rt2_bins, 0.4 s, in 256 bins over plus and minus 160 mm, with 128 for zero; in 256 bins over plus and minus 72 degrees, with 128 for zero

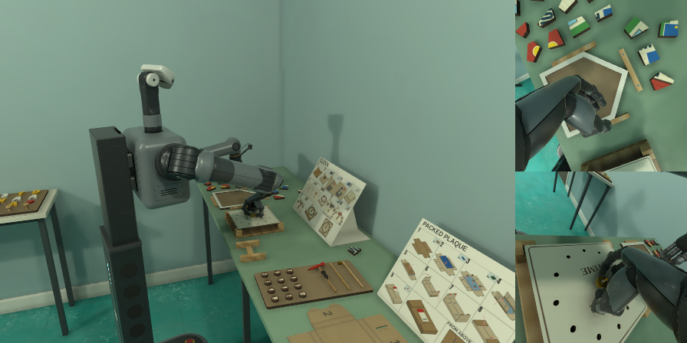R 503 99 41, -2 -3 -100, -44 90 -2, 15, tips 18 25 108, 26 68 109, 6 44 75, -13 40 67. L 599 355 109, 9 -71 -70, -8 -71 70, 29, tips 17 -24 124, 26 -69 125, 6 -70 125, -15 -70 121. Base. Camera -291 -1381 830, 46 83 -32, 87 -49 -2

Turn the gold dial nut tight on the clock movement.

0 126 129 128 127 128 189 215 128 128 128 128 128 128 128 128 128 128 128 128 128 128 128 128 128 128 179 128 128 128 128 128 128 128 128 128 128 128 128 128 128 128
